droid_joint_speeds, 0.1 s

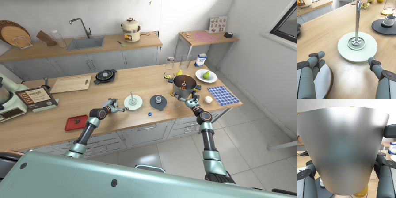R joints 4 7 89 91 -27 6, 649 -173 228, 89 45 0, 45 -89 0, 126, tips 0 -75 145, 12 69 147, -12 66 147. L joints -7 23 97 41 -39 54, 558 301 88, 76 -24 -61, -41 -90 -16, 108, tips 0 64 146, 12 -61 147, -12 -62 147. Torso joints 929. Base. Head 8 52. Camera 128 11 764, 61 9 -79, 14 -99 0

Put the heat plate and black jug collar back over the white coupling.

[-0.01, 0.00, 0.01, 0.00, 0.00, 0.00, 0.12, 0.000, 0.000, 0.000, 0.000, 0.000, 0.000, 0.000, 0.000, 0.000, -0.35, 0.49, -0.05, 0.17, 0.56, 0.58, 0.00, 0.000, 0.047, -0.025, 0.000, -0.037, -0.019, 0.000, -0.038, -0.019, 0.000, 0.000, 0.000, 0.00, 0.00, 0.00]
